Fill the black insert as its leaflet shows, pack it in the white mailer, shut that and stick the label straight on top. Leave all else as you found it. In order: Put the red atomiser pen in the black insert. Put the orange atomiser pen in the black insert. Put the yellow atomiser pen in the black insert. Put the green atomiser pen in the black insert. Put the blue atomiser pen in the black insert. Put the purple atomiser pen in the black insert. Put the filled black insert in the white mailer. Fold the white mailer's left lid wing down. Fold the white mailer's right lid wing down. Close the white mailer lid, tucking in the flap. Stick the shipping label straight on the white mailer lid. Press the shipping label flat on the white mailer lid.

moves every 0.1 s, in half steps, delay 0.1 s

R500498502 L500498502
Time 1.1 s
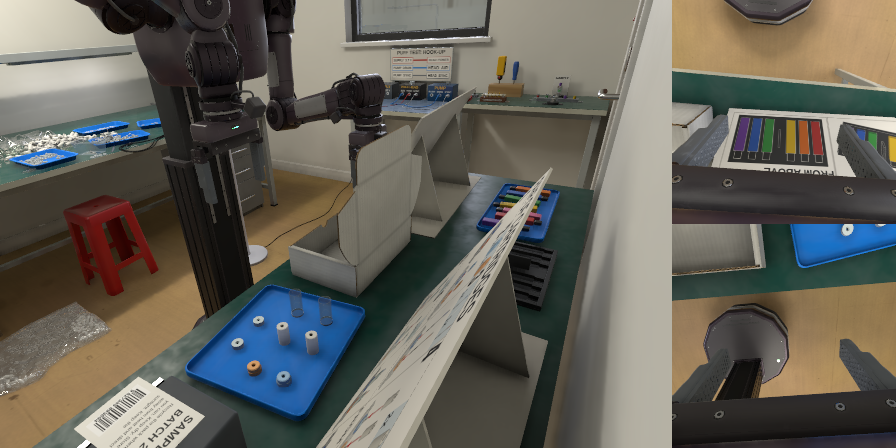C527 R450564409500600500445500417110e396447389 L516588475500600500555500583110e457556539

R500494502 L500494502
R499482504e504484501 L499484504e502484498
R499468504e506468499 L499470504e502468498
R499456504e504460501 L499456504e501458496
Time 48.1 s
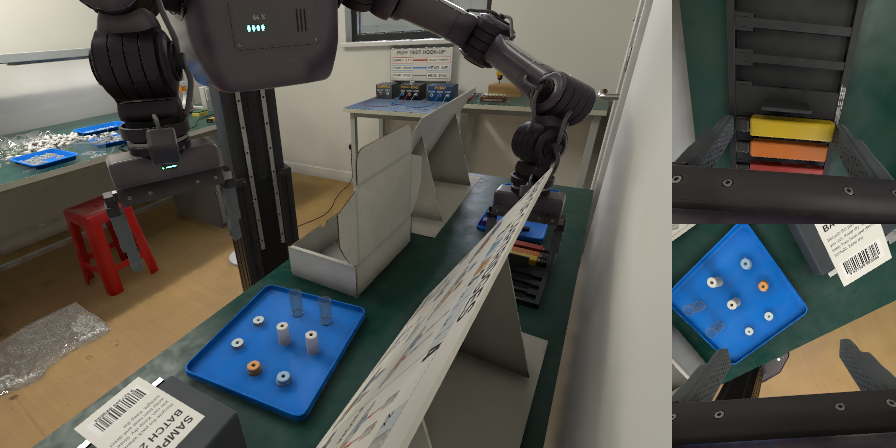C527 R450561348500600500416500446110e391444353 L582604402498600495417501556099e581511476

L497502506
L498504502504500499500
L498506500509500496500
L498504500507500497500
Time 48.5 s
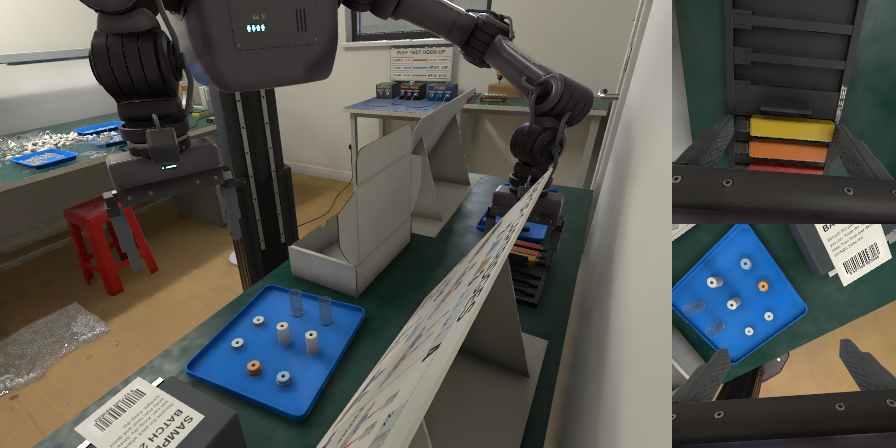C527 R450560348500600500416500446110e391444353 L582605403499600497418501557099e580512474

L500500500
hold
hold
L500498502500500500511
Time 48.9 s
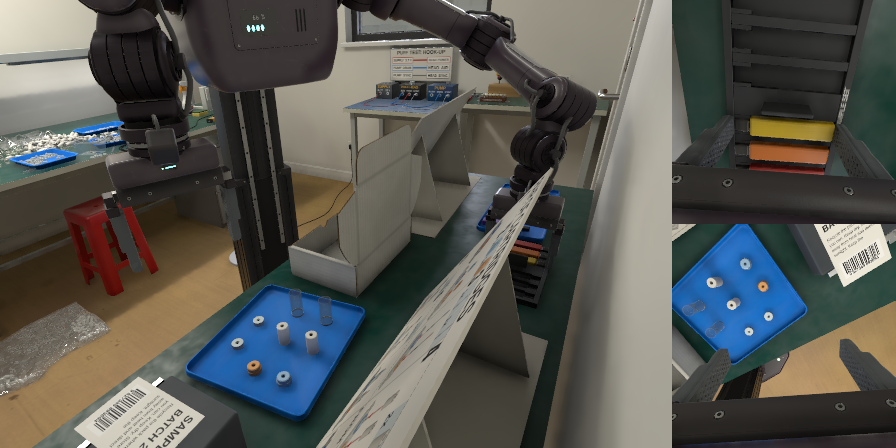C527 R450561348500600500416500446110e391444353 L582606403500600499418500557099e580513473

hold
hold
hold
hold
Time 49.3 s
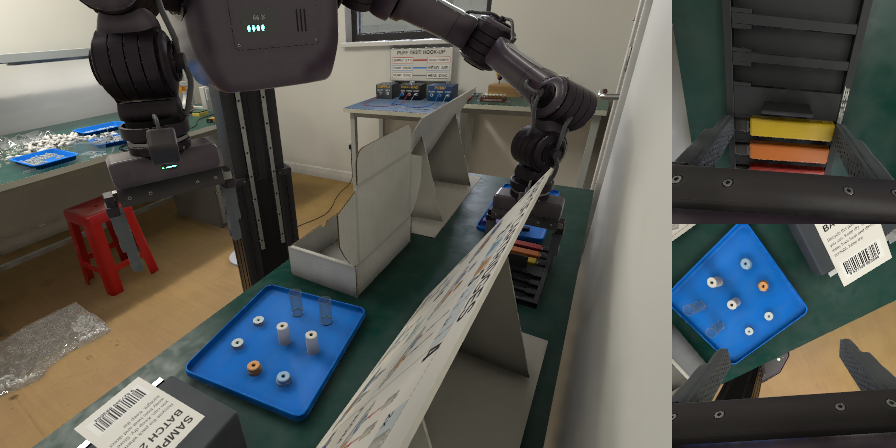C527 R450561348500600500416500446110e391444353 L582606403500600500418500557110e580513473

hold
L498494502
L501476506
L506456513500494498500e512474510
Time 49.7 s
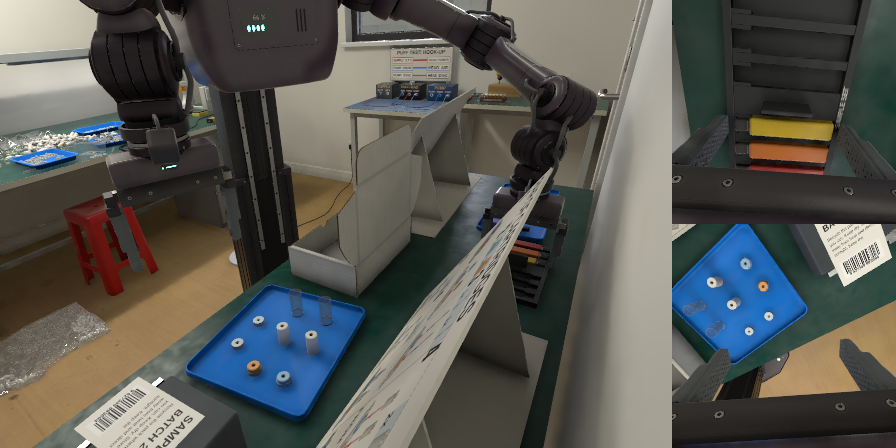C527 R450561348500600500416500447110e391444353 L582604403500600500418500557110e581512474

L512458531500462500500e514468525
L519472552500428500500e508474542
L526486568500412500500
L529496575500404502500
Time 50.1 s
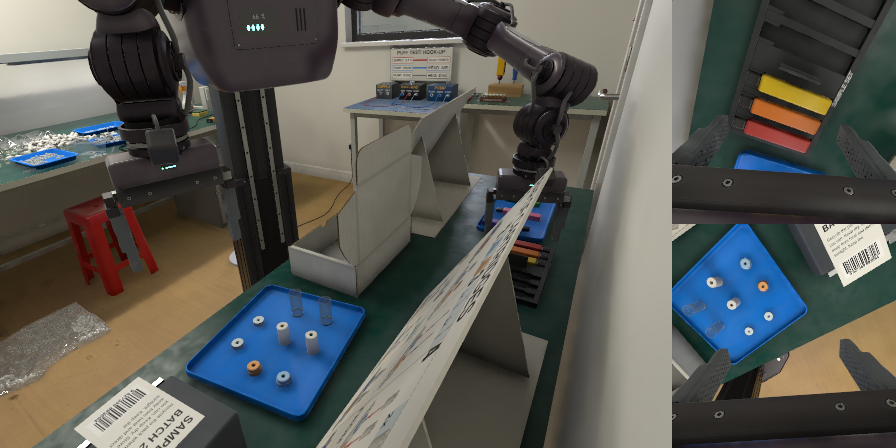C527 R450561348500600500416500447110e392444353 L587597413500600500401500514110e583505484

L532500577500400502500
L532498577500400500500
L531498575500402500500
L531498575500402500500
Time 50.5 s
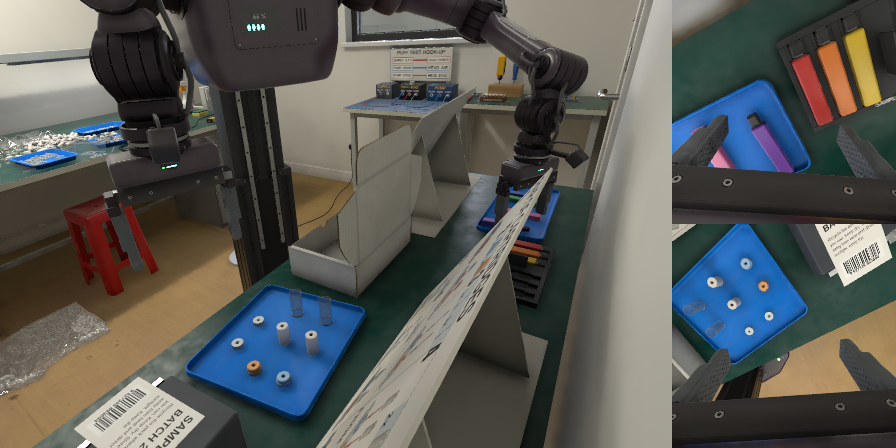C527 R450560348500600500416500447110e392444352 L594597430500600499419500441110e582498497

L530498577502402500500
L532498577500402500500
L532500577500400500500
L530498577500402500500
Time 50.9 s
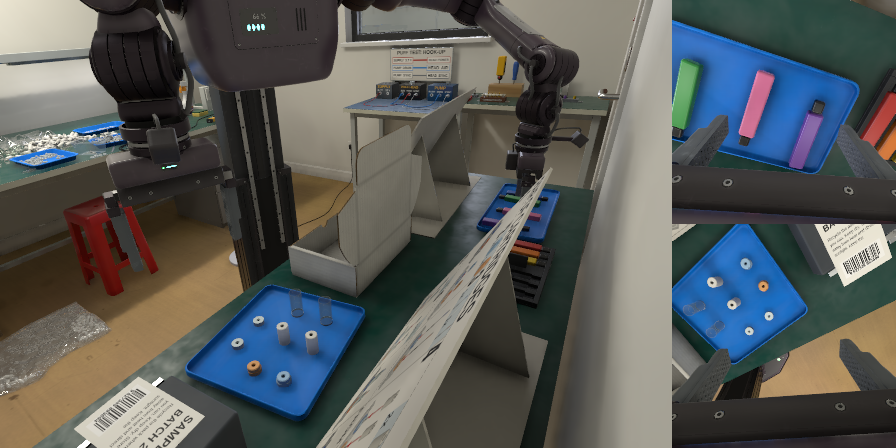C527 R450560348500600500416500446110e392444352 L602597447500600500484500401110e580488507

L530498577500402500500
L531498575500402500500
L528500568502404500500
L523504559502410500500
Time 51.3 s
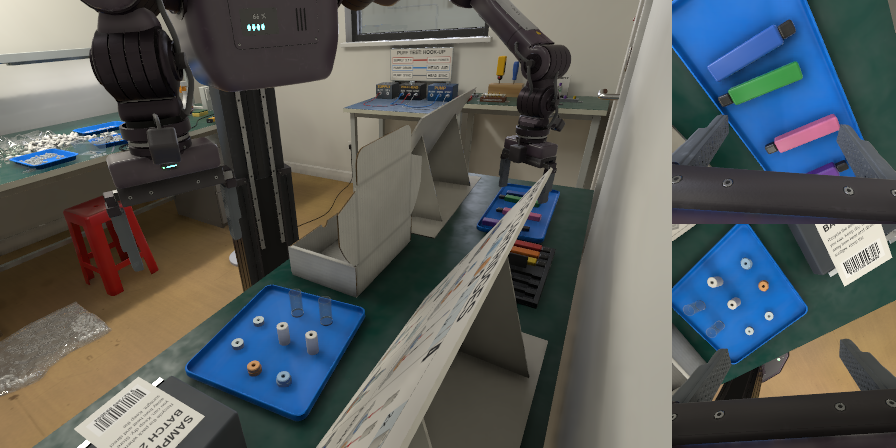C527 R450560348500600500416500447110e392444352 L609597464500600500555500417110e579479511

L516516544500440498500
L509524530500474498500
L503516515500492500500
hold
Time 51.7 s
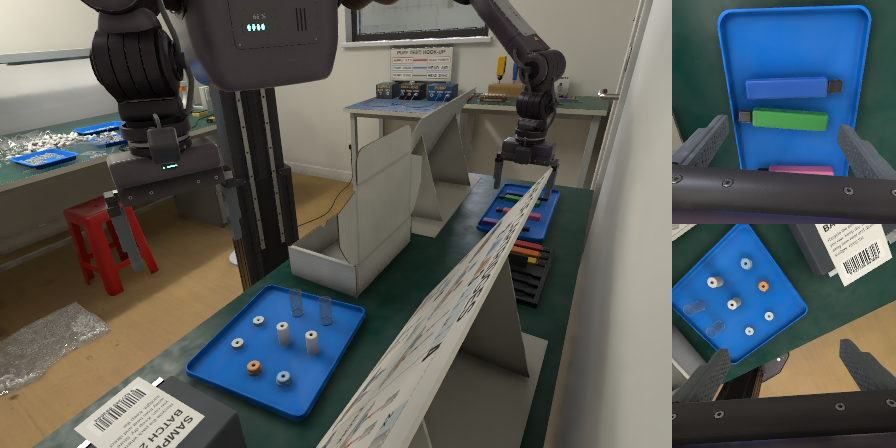C527 R450560348500600500416500446110e392444352 L612601470500600500577500436110e578479512

hold
hold
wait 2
L496498499
hold
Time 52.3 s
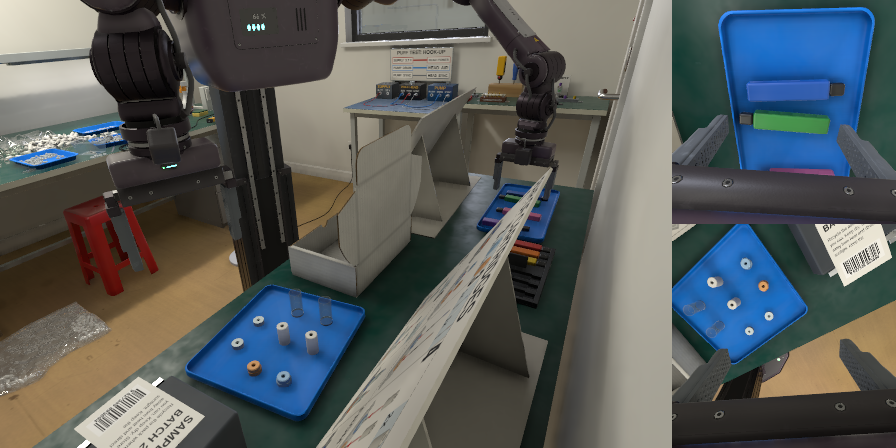C527 R450560348500600500416500447110e392444352 L612601470500600500577500436110e578479512

hold
hold
L498506500
L498516500
L498520502
